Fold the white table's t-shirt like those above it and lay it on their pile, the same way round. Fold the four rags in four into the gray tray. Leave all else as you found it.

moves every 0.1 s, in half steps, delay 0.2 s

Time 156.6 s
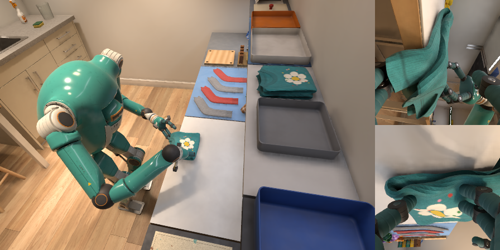C545 R478712411513578561402500520052t500465645i512534646m488534646e407684341 L464715446574509434510401498087t500552645i512448646m488449646e361706529

L484484503
L488482501
L492480502
L496480502
L498484502
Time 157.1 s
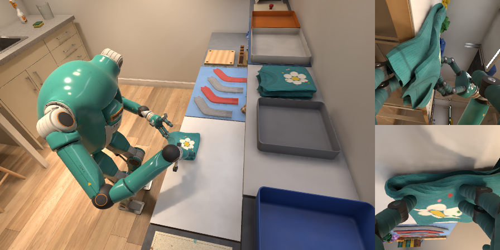C545 R478712411513578561402500520052t500465645i512534646m488534646e407684341 L459711447574509433510401498087t500552645i512448646m488449646e355704529

L504488498
L510494497
L516496495
L520498495
L518500495
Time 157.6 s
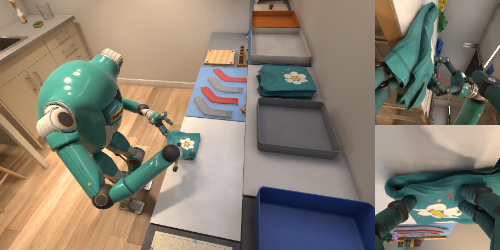C545 R478712411513578561402500521052t500465645i512534646m488534646e407684341 L460707447574509433510401498087t500552645i512448646m488449646e354704526

L512500497
L508500498
hold
hold
Ri500502501
